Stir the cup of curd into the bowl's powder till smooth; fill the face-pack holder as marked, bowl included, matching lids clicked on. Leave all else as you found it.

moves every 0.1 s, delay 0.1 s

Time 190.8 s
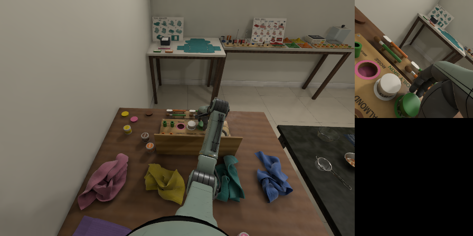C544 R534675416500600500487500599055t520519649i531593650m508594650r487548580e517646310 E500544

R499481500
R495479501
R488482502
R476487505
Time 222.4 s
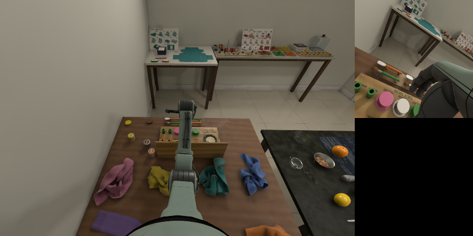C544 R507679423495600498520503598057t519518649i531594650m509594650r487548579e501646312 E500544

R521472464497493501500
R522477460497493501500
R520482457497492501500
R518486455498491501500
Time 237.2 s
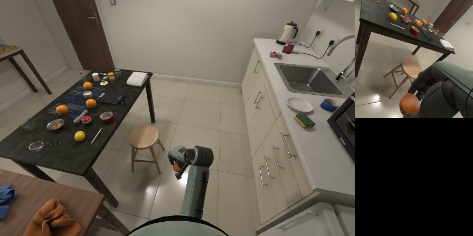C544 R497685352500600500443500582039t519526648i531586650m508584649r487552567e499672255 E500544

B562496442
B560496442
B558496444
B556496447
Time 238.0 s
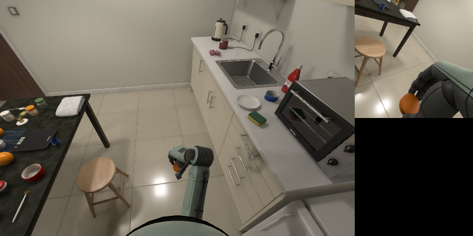C544 R496685352500600500443500582040t520526648i530586650m507584649r487552567e499672256 E500544

B534498469
B529498473
R499499499t501527493m501489497 B524498479
B518499486
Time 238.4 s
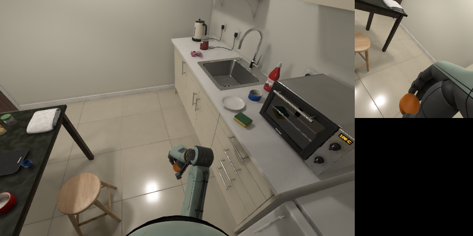C544 R496685351500600500443500582040t520526648i530586650m507584649r487552567e499672257 E500544

R499500499 B512499492
B506499495
B502499498
B504499499
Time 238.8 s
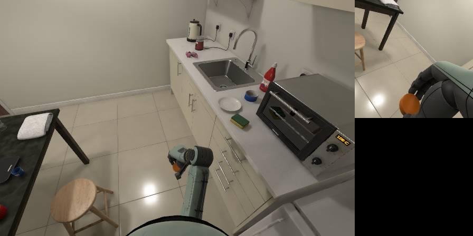C544 R496685351500600500443500582040t518526648i530586650m508585650r487552567e499672258 E500544

B510499501
B516499505
B521499510
B526499513
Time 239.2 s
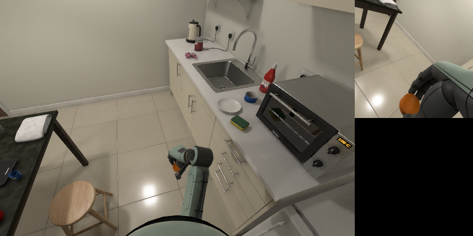C544 R496685352500600500443500582040t518526648i530586650m508585650r487552567e499672257 E500544

B531500517
B535500521
R499500501 B539501521
B543501522
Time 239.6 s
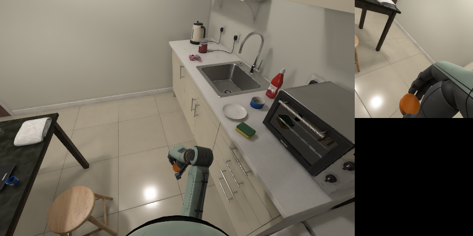C544 R496685352500600500443500582040t518526648i530586650m508585650r487552567e499672256 E500544

R500500501500499500500 B547501522
B551502523
B554502524
B557503522
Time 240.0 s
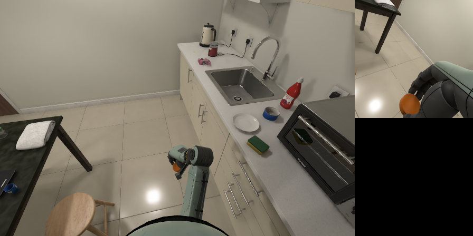C544 R496685352500600500442500582040t518526648i530586650m508585650r487552567e499672256 E500544

B559503522
B561503521
B562503519
B564503519
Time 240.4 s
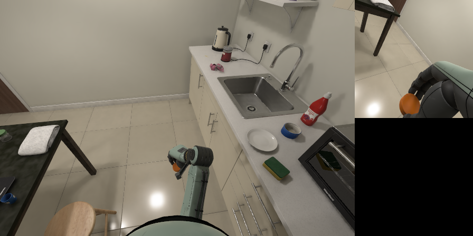C544 R496685352500600500442500582040t518526648i530586650m508585650r487552567e499672255 E500544

Rt504527493m500487496 B565503518
B564502517
B564502516
B564502517
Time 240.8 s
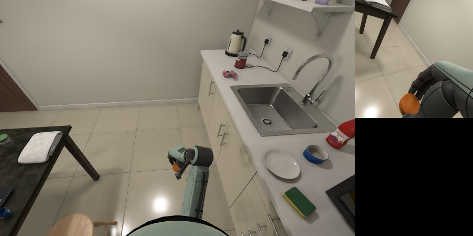C544 R496685352500600500442500582040t519526648i530586650m509584650r487552567e499672255 E500544

B563502517
B561502516
B560502516
B558502515
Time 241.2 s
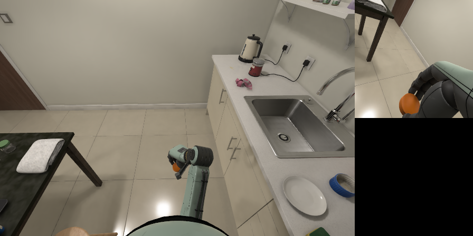C544 R496685352500600500442500582040t520526649i530586650m509584650r487552567e499672255 E500544

B555502514
B552501513
B549501512
B545501513
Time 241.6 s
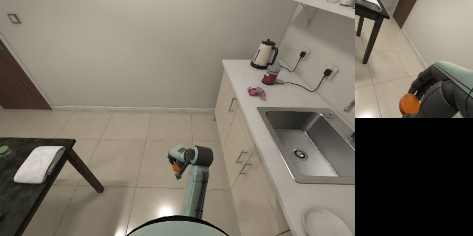C544 R496685352500600500442500582040t520526649i530586650m509584650r487552567e499672256 E500544

R500500499t501527493i499483496 B541501511
B537501509
B533501508
B528501506
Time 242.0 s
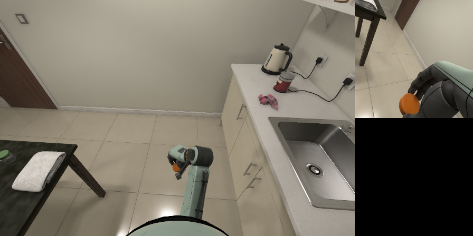C544 R496685352500600500442500582039t519526648i532585650m509584650r487552567e499672256 E500544

B523501503
B518500502
B513500501
B508500502
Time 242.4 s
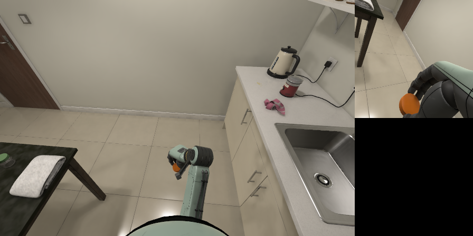C544 R496685351500600500442500582039t518526648i532585650m509584650r487552567e499672257 E500544

hold
hold
Rt504527493m499488496
hold
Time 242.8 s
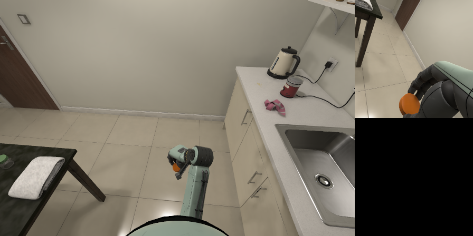C544 R496685352500600500442500582039t518526648i532585650m509584650r487552567e499672259 E500544

hold
hold
hold
hold
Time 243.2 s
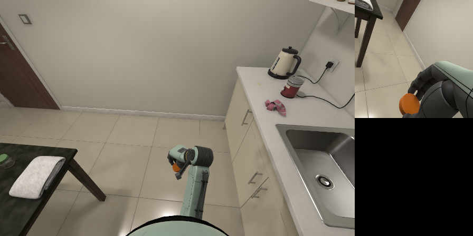C544 R496685352500600500442500582039t519526648i532585650m508584650r487552567e499672258 E500544

hold
B501500500
B504500501
B507500503
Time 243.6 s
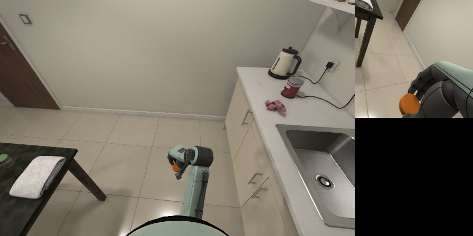C544 R496685352500600500442500582039t519526648i532585650m508584650r487552567e499672258 E500544

B510500504
B512500504
B515500504
B517500506
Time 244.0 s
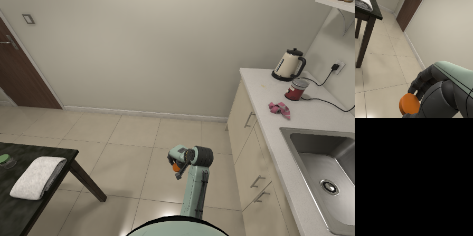C544 R496685352500600500442500582039t519526648i532585650m508584650r487552567e499672258 E500544

B520500507
B523500508
B526500509
B528500511
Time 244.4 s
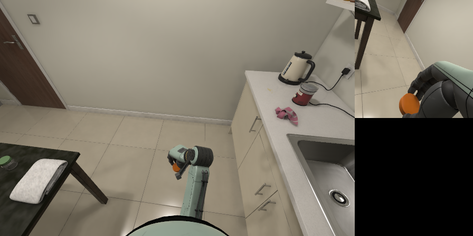C544 R496685352500600500442500582039t519526648i532585650m508584650r487552567e499672257 E500544

B530500512
B532500514
B535500515
B538500516
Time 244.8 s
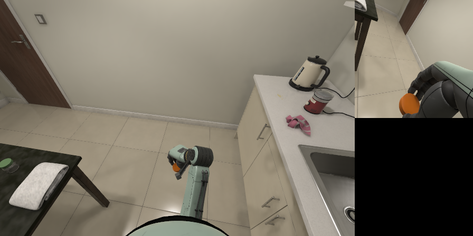C544 R496685352500600500442500582039t519526648i532585650m508584650r487552567e499672257 E500544

B540501517
B541501519
B543501518
B546501519
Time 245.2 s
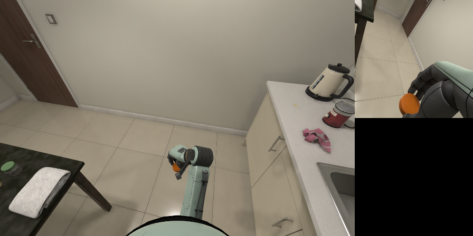C544 R496685352500600500442500582039t519526648i532585650m508584650r487552567e499672256 E500544

B548501520
B550501521
B552501521
R499500500 B554501522
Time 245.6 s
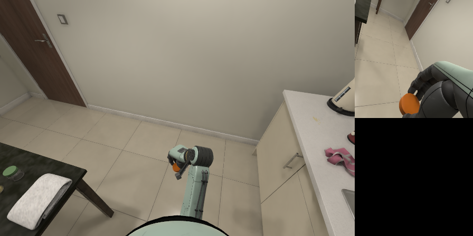C544 R496685352500600500442500582039t519526648i532585650m508584650r487552567e499672255 E500544

B555501523
B556501525
B558501525
B559502525
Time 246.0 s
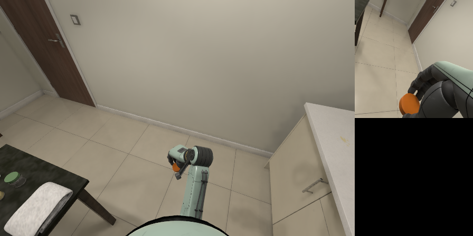C544 R496685352500600500442500582039t519526648i532585650m508584650r487552567e499672255 E500544

B560502526
B561502525
B563502525
B564502526
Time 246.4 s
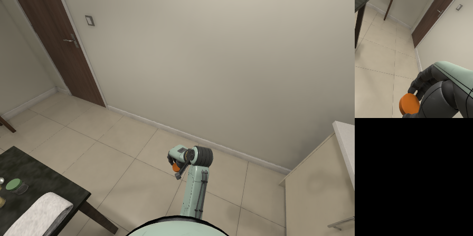C544 R496685352500600500442500582039t519526648i532585650m508584650r487552567e499672255 E500544

B565502526
B565502527
B565502527
B566502527
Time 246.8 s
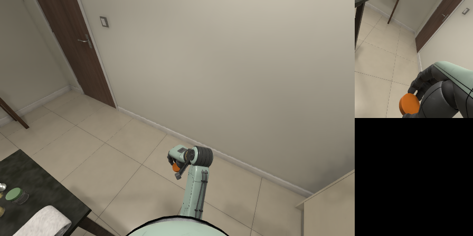C544 R496685352500600500442500582039t519526648i532585650m508584650r487552567e499672255 E500544

B567502527
B567502528
B567502528
B567502527
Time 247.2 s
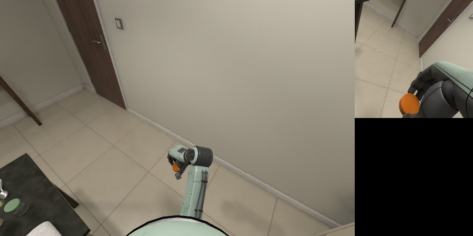C544 R496685352500600500442500582039t519526648i532585650m508584650r487552567e499672254 E500544

Ri497483496m500488496 B567502527
B567502527
B567502527
B566502526
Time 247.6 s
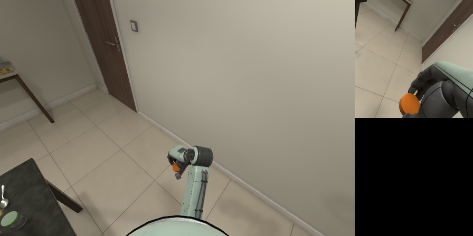C544 R496685352500600500442500582039t519526648i531585650m508584650r487552567e499672255 E500544

B566501526
B565501526
B565502528
B564502527
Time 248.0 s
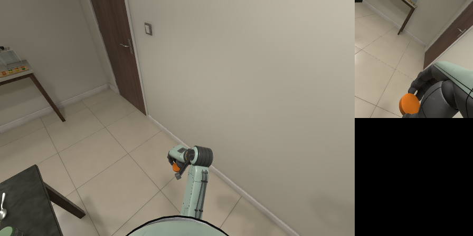C544 R496685352500600500442500582039t520526649i531585650m508584650r487552567e499672255 E500544

B563501525
B561501524
B560501526
B559501526
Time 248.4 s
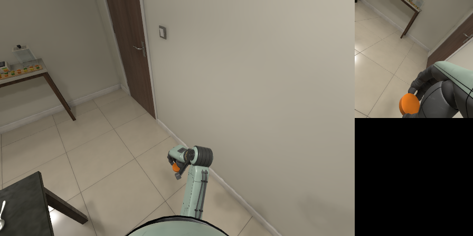C544 R496685352500600500442500582039t520526649i531585650m508584650r487552567e499672255 E500544

B558501525
B557501524
B555501523
B553501523
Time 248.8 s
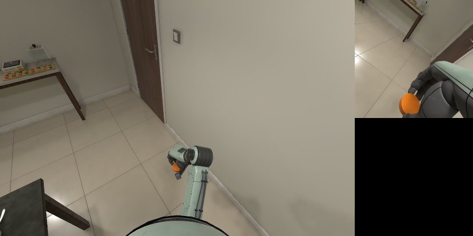C544 R496685352500600500442500582039t520526649i531585650m508584650r487552567e499672255 E500544

B552501523
B551501522
B548501520
B546501519
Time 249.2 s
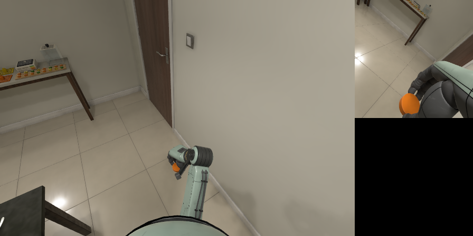C544 R496685352500600500442500582039t520526649i531585650m508584650r487552567e499672256 E500544

B544501519
R501499499 B542501518
B540501516
R500500500 B538501515
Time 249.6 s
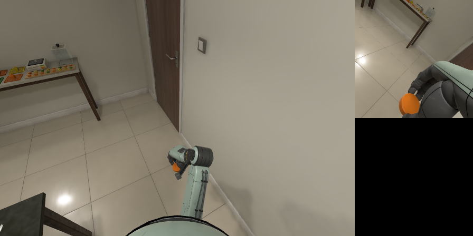C544 R496685352500600500442500582039t520526649i531585650m508584650r487552567e499672256 E500544

B535501514
B532501513
B530501512
B528501511
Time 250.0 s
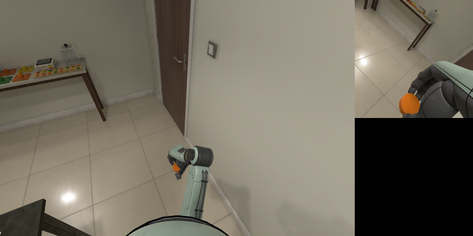C544 R496685352500600500442500582039t520526649i531585650m508584650r487552567e499672257 E500544

B526501509
B523501508
Rt502527494 B520500507
B518500505
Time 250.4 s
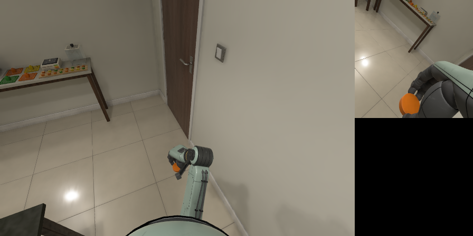C544 R496685351500600500442500582039t520526649i531585650m508584650r487552567e499672257 E500544

B515500506
B512500506
B510500505
B507500504
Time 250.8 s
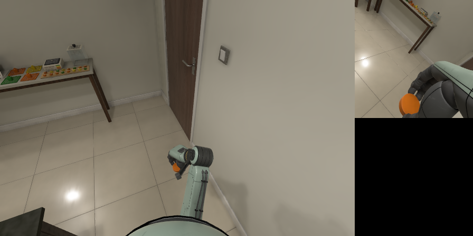C544 R496685352500600500442500582040t519526649i531585650m508584650r487552567e499672258 E500544

B504500503
hold
B502500503
B504500504
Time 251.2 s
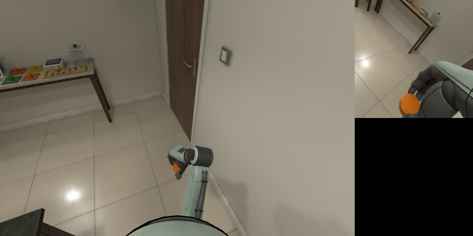C544 R496685352500600500442500582040t519526649i531585650m508584650r487552567e499672258 E500544

B507500506
B510500507
B514500509
B517501510
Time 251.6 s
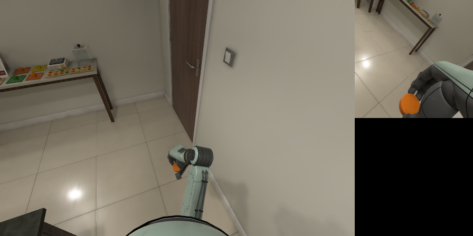C544 R496685352500600500442500582040t519526649i531585650m508584650r487552567e499672258 E500544

B519501512
B521501513
B524501514
B528501516
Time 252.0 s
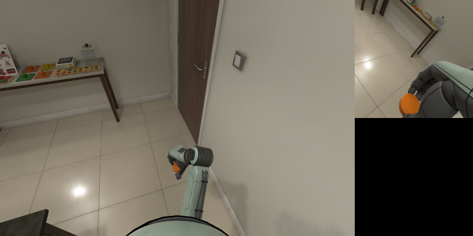C544 R496685352500600500442500582040t519526649i531585650m508584650r487552567e499672257 E500544

B530501518
B533501520
R499500500 B535501522
B538501524
